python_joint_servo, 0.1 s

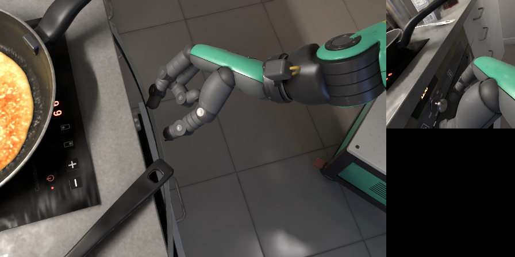R joints -59 28 54 -46 -43 134, 571 626 831, 30 75 -59, 87 -47 -16, 23, tips 21 28 154, 22 89 155, 9 54 93. Camera 399 822 1406, 20 -32 -92, -82 -58 2
arm.servo_j([-1.024, 0.481, 0.948, -0.799, -0.745, 2.336])
arm.gripper.move(0.023)
arm.move_thumb(0.021, 0.028, 0.154)
arm.move_index(0.022, 0.089, 0.155)
arm.move_middle(0.009, 0.054, 0.093)

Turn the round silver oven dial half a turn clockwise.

arm.servo_j([-1.027, 0.571, 0.756, -0.973, -0.724, 2.441])
arm.move_index(0.022, 0.088, 0.155)
arm.move_middle(0.008, 0.054, 0.093)
